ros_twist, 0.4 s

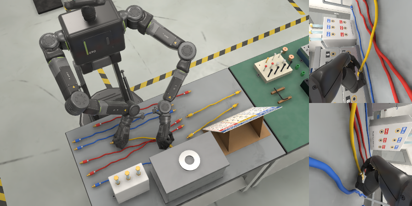R 460 -97 3, -11 -70 -71, 99 -15 0, 3, tips 18 33 106, 18 59 108, 6 44 69, -10 40 61, -21 39 55. L 613 161 37, 63 31 -71, -44 90 0, 4, tips 18 -33 106, 18 -59 108, 6 -45 63, -10 -43 56, -22 -42 51. Base. Camera 1213 -183 1745, -45 19 -87, 41 91 -1

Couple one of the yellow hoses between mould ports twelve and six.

right_twist: {linear: {x: 0.010, y: 0.003, z: 0.053}, angular: {x: 0.08, y: -0.03, z: 0.22}}
right_gripper: {position: 0.000}
right_thumb: {thumb_x: 0.000, thumb_y: 0.003, thumb_z: -0.001}
right_index: {index_x: 0.002, index_y: 0.000, index_z: -0.003}
right_middle: {middle_x: 0.000, middle_y: 0.000, middle_z: -0.010}
right_ring: {ring_x: 0.000, ring_y: 0.002, ring_z: -0.006}
right_little: {little_x: -0.001, little_y: 0.003, little_z: -0.007}
left_twist: {linear: {x: -0.001, y: -0.002, z: 0.023}, angular: {x: 0.00, y: 0.00, z: 0.00}}
left_gripper: {position: 0.000}
left_thumb: {thumb_x: 0.000, thumb_y: 0.000, thumb_z: 0.000}
left_index: {index_x: 0.000, index_y: 0.000, index_z: 0.000}
left_middle: {middle_x: 0.000, middle_y: 0.000, middle_z: 0.000}
left_ring: {ring_x: 0.000, ring_y: 0.000, ring_z: 0.000}
left_little: {little_x: 0.000, little_y: 0.000, little_z: 0.000}
cmd_vel: {linear: {x: 0.000, y: 0.000}, angular: {z: 0.000}}
